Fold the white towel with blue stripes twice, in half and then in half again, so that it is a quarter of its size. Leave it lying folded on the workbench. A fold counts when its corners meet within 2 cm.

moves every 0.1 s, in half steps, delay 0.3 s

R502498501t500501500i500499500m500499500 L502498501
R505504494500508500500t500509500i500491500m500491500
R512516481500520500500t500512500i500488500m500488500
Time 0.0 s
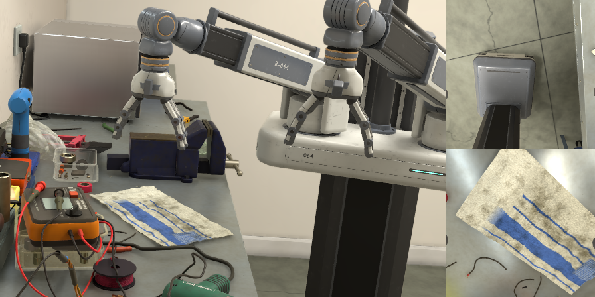C516 R472608635501600501598500480126t500425646i512574647m488574647e491553649 L560588582500600499402500520126t500575645i512426647m488426647e575536601

R517526473500530500500t500511499i500489499m500489499
R518530469499534502500t500508499i500490499m500490499
R518528469497534501500t500506500i500489500m500489500
R518528469498534499500t500506500i500488500m500488500
R518528466500534500500t500506500i500488500m500488500
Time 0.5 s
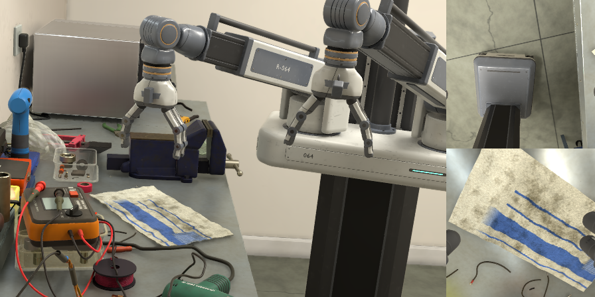C516 R474613630500600501592500461102t500439645i512559647m488559647e494557645 L560588581500600499402500520126t500575645i512426647m488426647e575536600

R518530466500534500500t500507500i500488500m500488500
R518530469498534499500t500508500i500488500m500488500
R517528471497534501500t500509500i500489500m500489500
R517528471499532502500t500509500i500495500m500495500
R516526470500532500500t500509500i500496500m500496500
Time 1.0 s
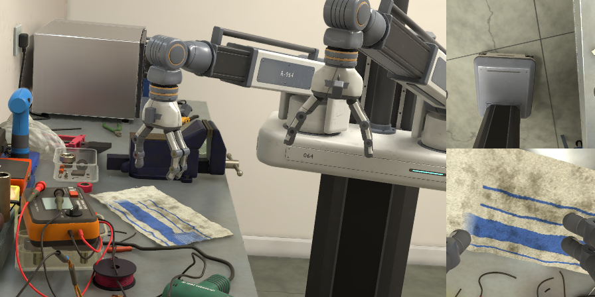C516 R479622621501600500575500434074t500449646i512541647m488541647e497564638 L560588581500600499402500520126t500575645i512426647m488426647e575536600

R511518479500524500500t500509500
R506506492t500503500i500496500m500496500
Rt500514498i500487498m500487498
Rt500503500i500498500m500498500
Rt500513498i500493499m500493499
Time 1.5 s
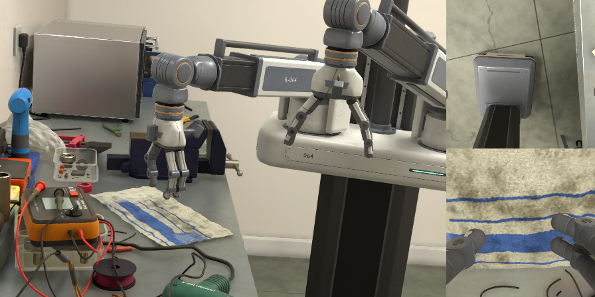C516 R482628615500600501558501418055t500462646i512534647m488533647e500569633 L560588581500600499402500520126t500575645i512426647m488426647e575536600

Rt500498501i500506501m500506501
R502496501
R504494502
hold
hold
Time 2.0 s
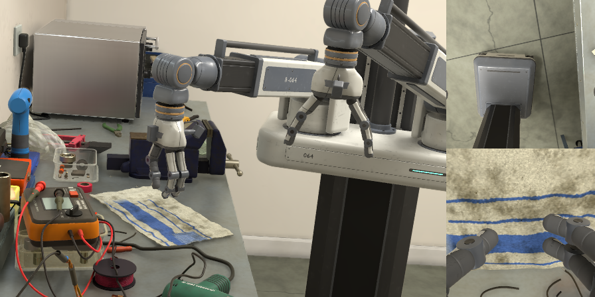C516 R482628615500600500558500418045t500468645i512530647m488530647e500569633 L560588581500600499402500520126t500575645i512426647m488426647e575536600

R499500502t500501500i500499500m500499500
R495514504t500506500i500495500m500495500
R493530505
R493544505t500506500i500495500m500495500
R494548503t500503499
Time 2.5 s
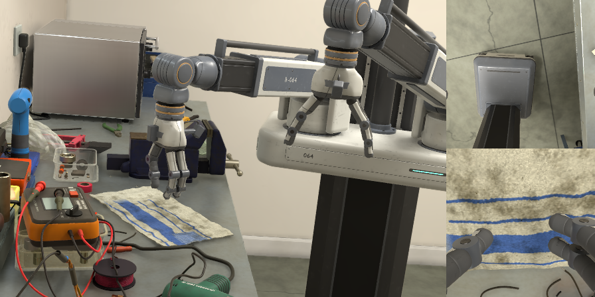C516 R481629615500600500558500418046t500468646i512531647m488531647e499570633 L560588581500600499402500520126t500575645i512426647m488426647e575536600

R498540504500502500500t500510497i500492498m500492498
R501526503t500504499i500498499m500498499
R502518501t500498501i500499500m500499500
R502514501i500502501m500502501
R502512501
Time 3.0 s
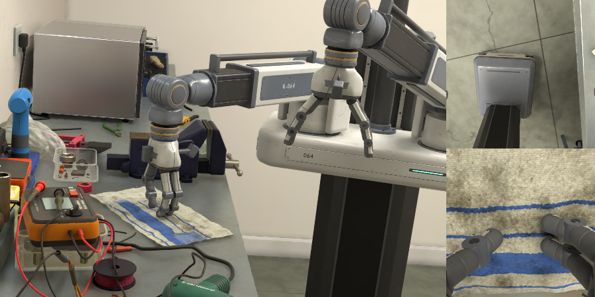C516 R480641616500600501557500418027t500479644i512523646m488523646e498579634 L560588581500600499402500520126t500575645i512426647m488426647e575536600

R502512501500500500500t500495502i500503502
Rt500494502m500503502
Rt500493502i500504502m500504502
Rt500500502i500499502m500499502
R501508503t500503501i500497501m500497501
R501504503i500497501m500496501
Rt500505500i500496500m500495500
Rt500505500i500496500m500495500
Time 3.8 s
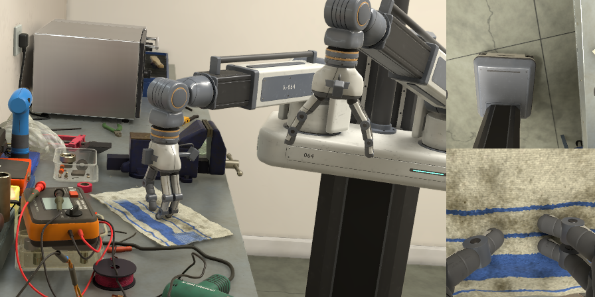C516 R480641616499600500557500418028t500477645i512522646m488522646e498579634 L560588582499600499402500520126t500575645i512426647m488426647e575536600

Rt500504500i500496500m500495500
Rt500504500i500496500m500496500
Rt500504501i500496501m500496501
Ri500497501m500496501
Rt500504501i500496501m500496501
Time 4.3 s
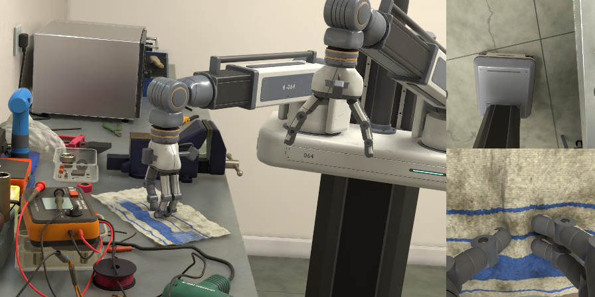C516 R480641616500600500557500418014t500484645i512516646m488515646e498579634 L560588582500600499402500520126t500575645i512426647m488426647e575536600

Rt500505500i500496500m500495500
Rt500505500i500495500m500495500
Rt500505500i500495500m500495500
Rt500500501i500496500m500495500
Ri500495500m500499500
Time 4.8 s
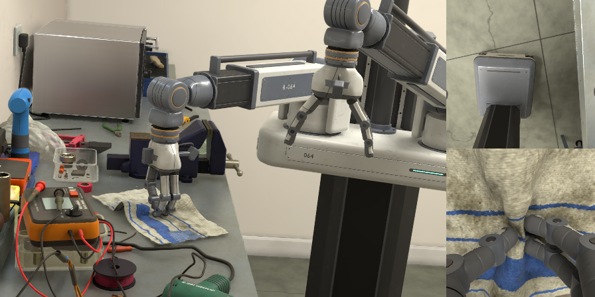C516 R480641616500600500557500418001t500491645i512510646m488508647e498579634 L560588582500600499402500520126t500575645i512426647m488426647e575536600

Rt500499500i500494500
hold
Rt500505498i500498498m500496498
Rt500508497i500497498m500493498
Rt500511496i500494497m500491497
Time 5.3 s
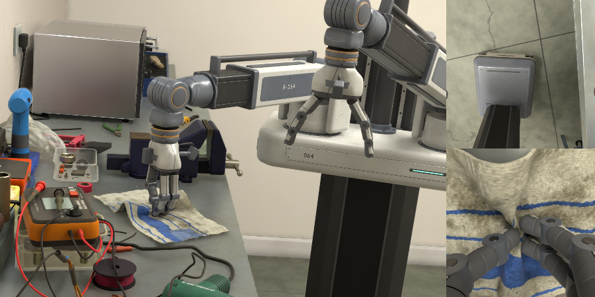C516 R480641616500600500557500418000t500491646i512506647m488507647e498579634 L560588582500600499402500520126t500575645i512426647m488426647e575536600

Rt500510496
hold
R502504501
R502486501
R501462503
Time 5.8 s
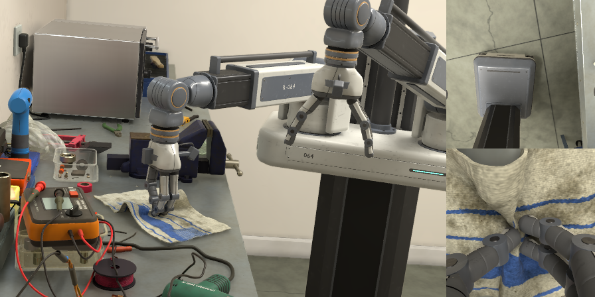C516 R480641616499600500557500418000t500492646i512506647m488505647e498579634 L560588582500600499402500520126t500575645i512426647m488426647e575536600

R497432510
R493410517
R489404526
R484406535
R480410544
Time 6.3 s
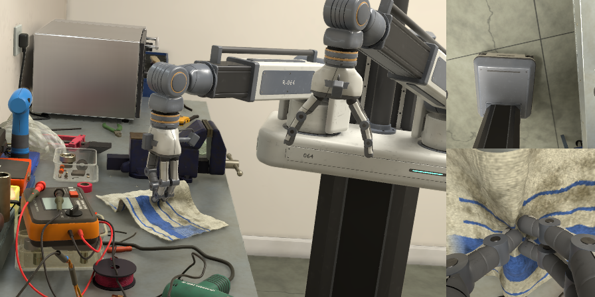C516 R479628618500600500557500418000t500493645i512506646m488505647e497569635 L560588581500600499402500520126t500575645i512426647m488426647e575536600

R477414549
R479430545
R482448538
R490470524
hold
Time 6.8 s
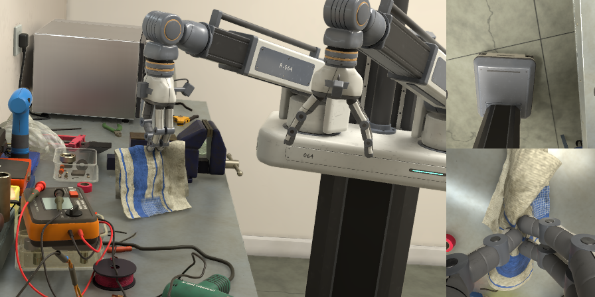C516 R473605628500600500557500418000t500493645i512506647m488505647e493550644 L560588582500600499402500520126t500575645i512426647m488426647e575536600

hold
hold
hold
hold
hold
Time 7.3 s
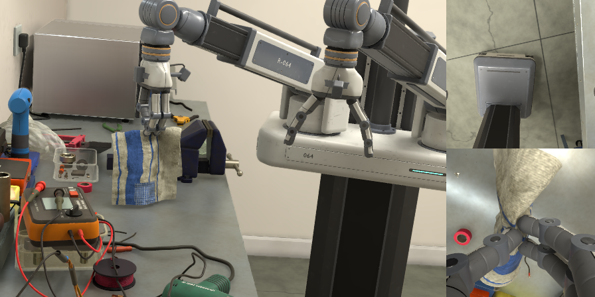C516 R472602631500600500557500418000t500493645i512506647m488505647e491548646 L560588581500600499402500520126t500575645i512426647m488426647e575536600

hold
hold
hold
R509512491
R516530477
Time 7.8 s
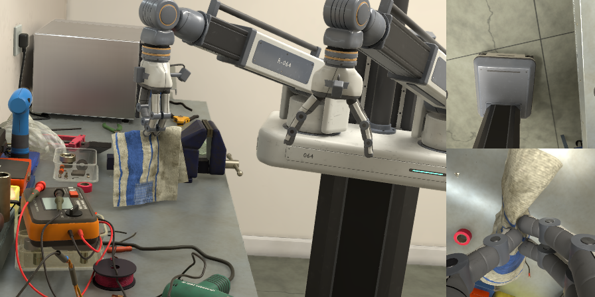C516 R472602631500600500557500418000t500493645i512506647m488505647e491548646 L560588581500600499402500520126t500575645i512426647m488426647e575536600

R525546465
R531552458
R536554453
R536552453
R536552453
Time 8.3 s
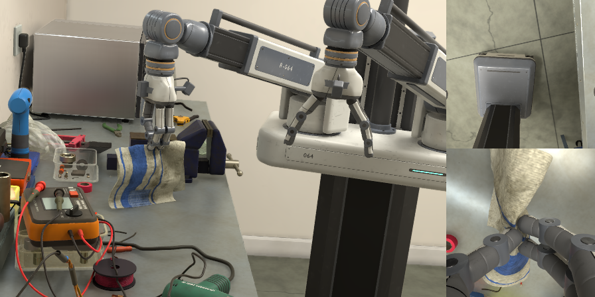C516 R476611624500600500557500418000t500493645i512506647m488505647e495555641 L560588581500600499402500520126t500575645i512426647m488426647e575536600

R537552451
R537550450
R537548450
R537544450
R537540451
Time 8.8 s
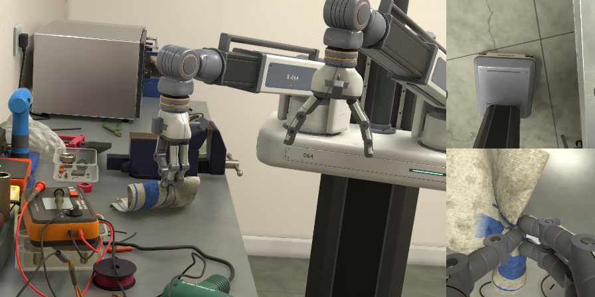C516 R486626611500600501557501418000t500493645i512506647m488504647e503567630 L560588581500600499402500520126t500575645i512426647m488426647e575536600

R530530459
R521520473
R512508486
hold
hold
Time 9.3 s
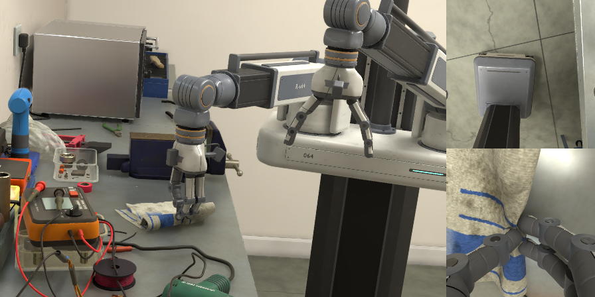C516 R494637599500600500557501418000t500493645i512506647m488504647e509576620 L560588581500600499402500520126t500575645i512426647m488426647e575536600

R501498503
Ri500494497m500494497
R502496501t500500498i500502499m500502499
R502494501t500485500i500516500m500517500
Rt500475500i500526500m500525500
R501494503t500476501i500524501m500525501
Rt500486500
